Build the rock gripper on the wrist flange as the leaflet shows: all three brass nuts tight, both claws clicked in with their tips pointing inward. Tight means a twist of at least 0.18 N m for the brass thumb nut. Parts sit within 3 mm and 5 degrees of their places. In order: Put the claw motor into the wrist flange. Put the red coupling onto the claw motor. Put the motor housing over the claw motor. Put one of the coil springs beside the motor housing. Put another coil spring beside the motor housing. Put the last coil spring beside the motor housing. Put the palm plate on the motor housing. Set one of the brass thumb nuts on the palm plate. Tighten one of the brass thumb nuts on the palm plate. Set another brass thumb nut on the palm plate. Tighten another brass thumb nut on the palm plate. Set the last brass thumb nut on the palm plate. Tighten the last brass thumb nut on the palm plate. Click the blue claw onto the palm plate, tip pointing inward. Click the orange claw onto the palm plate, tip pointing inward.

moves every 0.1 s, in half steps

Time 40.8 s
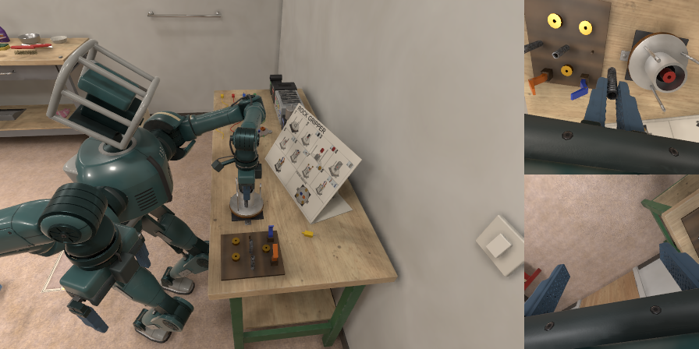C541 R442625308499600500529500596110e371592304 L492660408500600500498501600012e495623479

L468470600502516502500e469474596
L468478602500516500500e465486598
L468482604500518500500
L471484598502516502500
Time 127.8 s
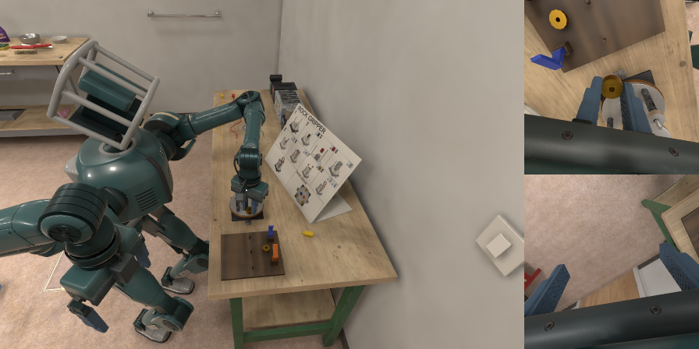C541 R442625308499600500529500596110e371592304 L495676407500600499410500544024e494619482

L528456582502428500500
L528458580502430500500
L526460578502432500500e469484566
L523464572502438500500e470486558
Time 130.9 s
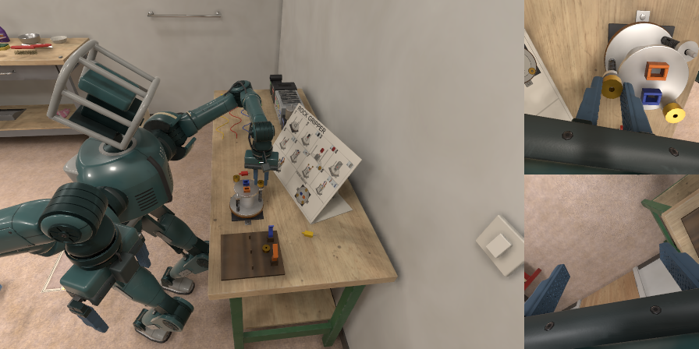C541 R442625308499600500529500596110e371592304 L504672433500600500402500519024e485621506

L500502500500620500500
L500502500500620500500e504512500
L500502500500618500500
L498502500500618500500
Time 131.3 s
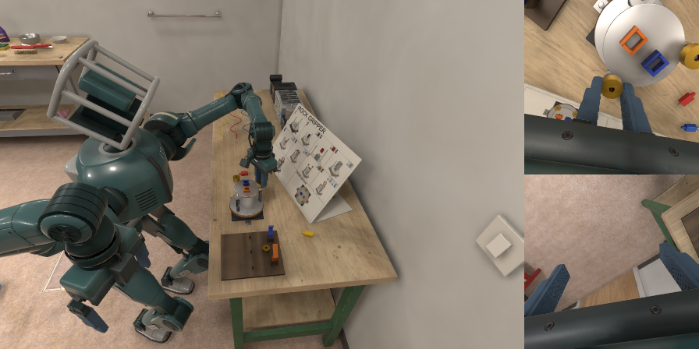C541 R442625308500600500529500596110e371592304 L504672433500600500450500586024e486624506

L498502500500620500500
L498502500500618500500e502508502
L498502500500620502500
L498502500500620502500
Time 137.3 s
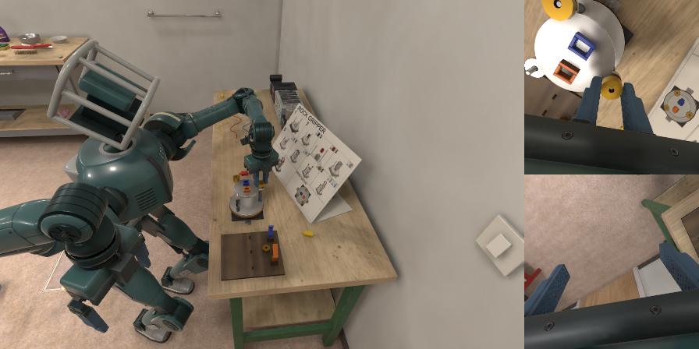C541 R442625308499600500529500596110e371592304 L504672433501600500589499546025e488628506

hold
L500500500500500502500
hold
hold
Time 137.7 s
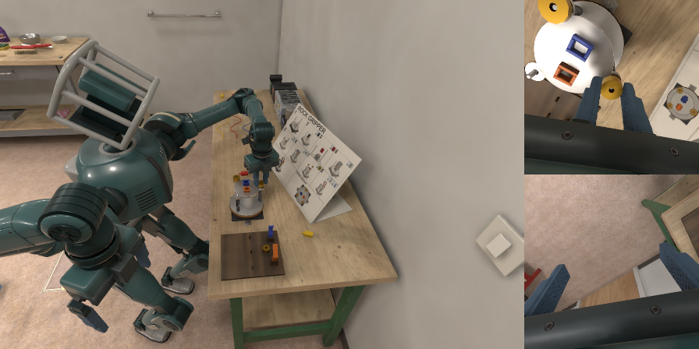C541 R442625308499600500529500596110e371592304 L504672433500600500589500545025e488629505

L500500500500450500510
L500500500500400500507
L500500500500378500500e496488502
L500500500500376500500
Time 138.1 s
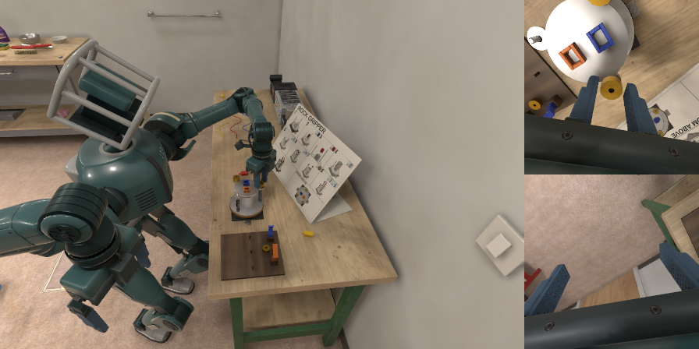C541 R442625308499600500529500596110e371592304 L504673433500600500553500585032e487627506

L500500500500374500500
L500500500500372500500e496484500
L500500500500372500500
L500498500500374500500
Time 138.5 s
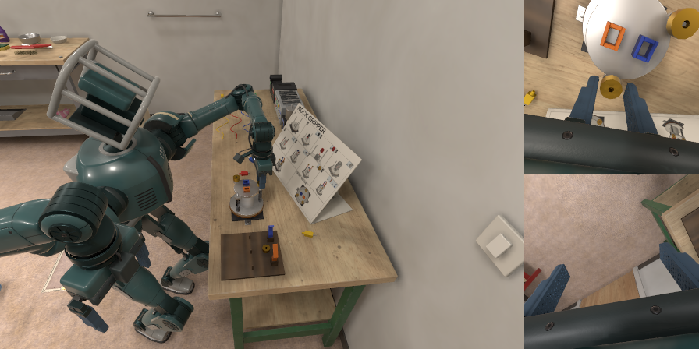C541 R442625308499600500529500596110e371592304 L504672433500600500466500594032e487624506

L500500500500374500500e496488500
L500500500500374500500
L500500500500376500500
L500500500500376500500e494482500
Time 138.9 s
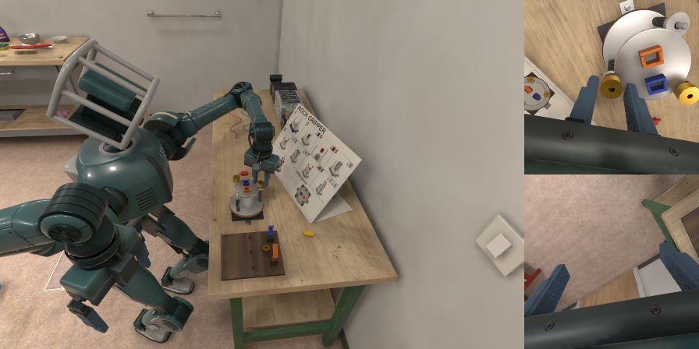C541 R442625308499600500529500596110e371592304 L504672433500600500405500533032e486622506

L500500500500374500500
L500498500500374500500
L500500500500376500500e494484498
L500500500502376500500
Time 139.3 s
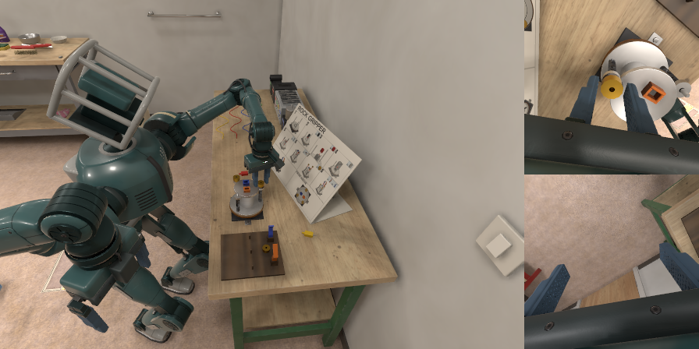C541 R442625308499600500529500596110e371592304 L504672433500600500416500446032e485619506

L500500500502374500500
L500500500500374500500e492482497
L500500500500374500500
L500500500500374500500
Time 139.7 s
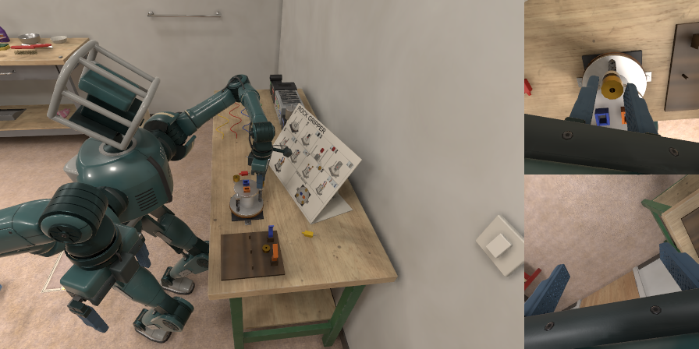C541 R442625308499600500529500596110e371592304 L504672433500600500490500401032e483615505

L500500500500374500500e492480495
L500498500500374500500
L500498500502374500500
L500500500502390500482
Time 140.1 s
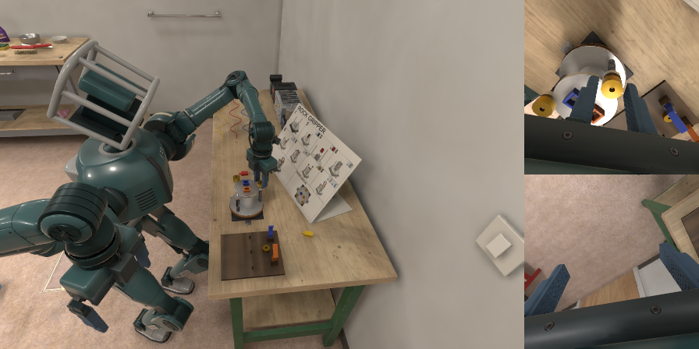C541 R442625308499600500529500596110e371592304 L504672433500600500571500430032e482611504

L500500500500474500500e498492498
L500500500500566500500
L500500500500616500500
L500500500500624500500
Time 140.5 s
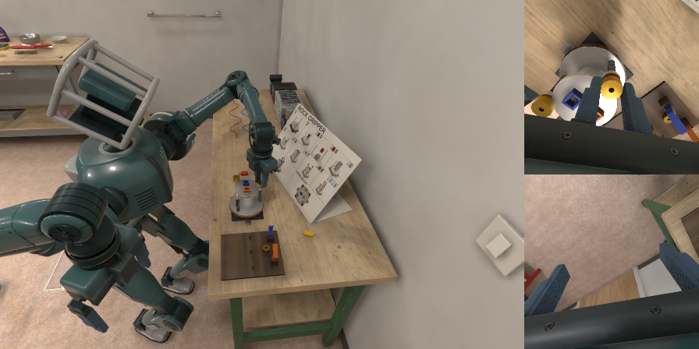C541 R442625308499600500529500596110e371592304 L504672433500600500554500416025e482612504

L500500500498626500500e506518504
L500500500498624500500
L500500500500624500500
L500500500500626500500
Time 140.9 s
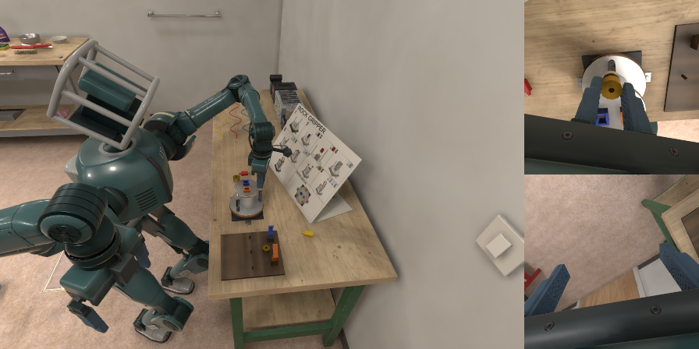C541 R442625308499600500529500596110e371592304 L504672433500600500468500405025e484616505

L498500502500626500500e504514502
L500500502500626500500
L500500502500626502500
L500500502500626502500e506516502
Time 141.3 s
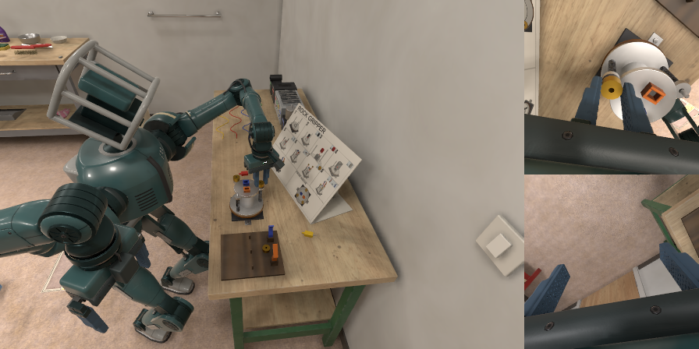C541 R442625308499600500529500596110e371592304 L504672433500600500406500467025e485620505

L500500502500624500500
L500500502500626500500
L500500502500626500500e504514502
L500500502500626500500
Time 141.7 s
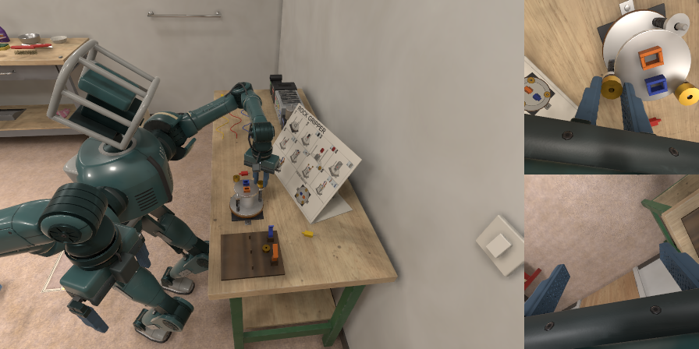C541 R442625308499600500529500596110e371592304 L504672433500600500415500552025e486623506

L500500502500626500500e502508500
L500500502500626500500
L502500502500626500500
L502500500500624500500
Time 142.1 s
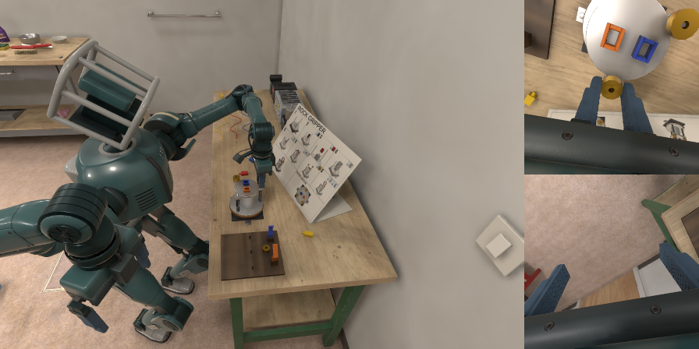C541 R442625308500600500529500596110e371592304 L504672433500600500489500599025e487626506

L502500500500624500500e502506500
L500500500500624500500
L500500500500626500500
L500500500500618500500
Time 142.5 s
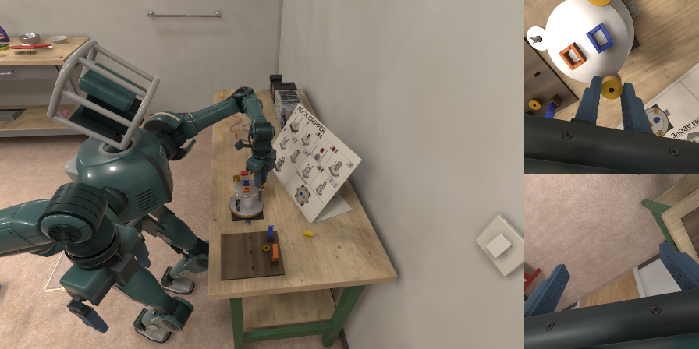C541 R442625308499600500529500596110e371592304 L504672433500600500570500571025e488628506

L500500500500576500500
L500500500500530500500
hold
hold
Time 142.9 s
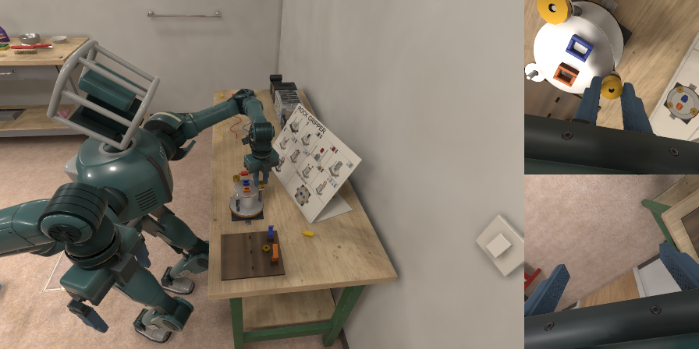C541 R442625308499600500529500596110e371592304 L504672433500600500590499544025e488629505

L500500500500450500510e496488504
L500500500500400500507
L500500500500376500500
L500500500500374500500
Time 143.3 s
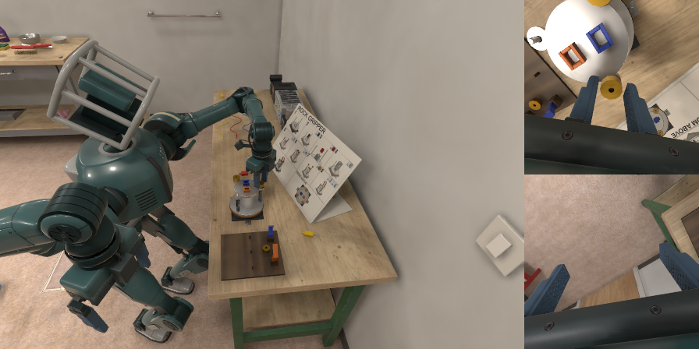C541 R442625308499600500529500596110e371592304 L504672433500600500553500585032e487627506

L500500500500376500500e496486502
L500500500500376500500
L500498500500376500500
L500500500500374500500e494484502
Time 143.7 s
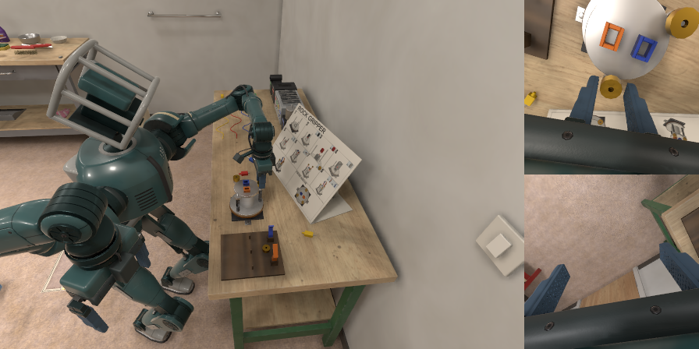C541 R442625308499600500529500596110e371592304 L504672433500600500467500595032e487625506

L500500500500372500500
L500500500500374500500
L500500500500374500500
L500500500500374500500e494482500
